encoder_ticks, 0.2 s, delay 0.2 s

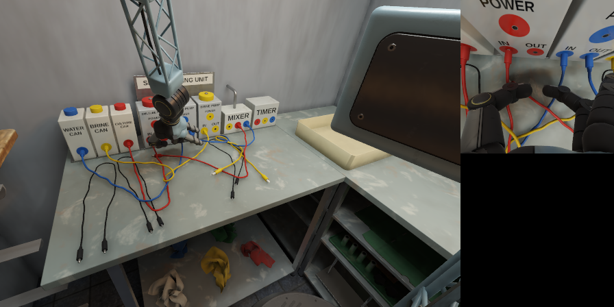R joints -27 77 -22 95 0 -14 131, 811 52 857, 49 -17 -86, -27 -96 3, 17, tips 0 -21 157, 30 124 158, 0 19 160, -30 120 161. Torso joints 804. Camera 119 391 1332, 59 -58 -56, -67 -74 7
1745,2929,1800,3126,2052,1886,3537,17,0,-21,157,30,124,158,0,19,160,-30,120,161,804

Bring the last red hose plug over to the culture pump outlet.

1685,2910,1760,3275,2038,1719,3483,18,0,-21,158,30,126,156,0,20,160,-30,124,158,804
